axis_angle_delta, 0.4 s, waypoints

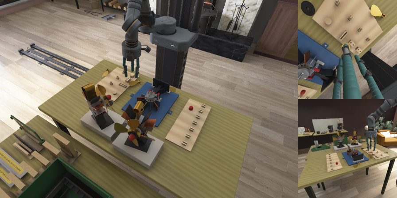R 523 21 93, -3 -9 -100, -5 -99 9, 54. Base. Camera 1177 529 745, -59 -35 -73, -52 85 1

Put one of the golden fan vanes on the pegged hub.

position: -0.2 -0.5 -7.6; rotation: 0.95 -0.32 -0.03 5.7
base: 0.0 0.0 0.0
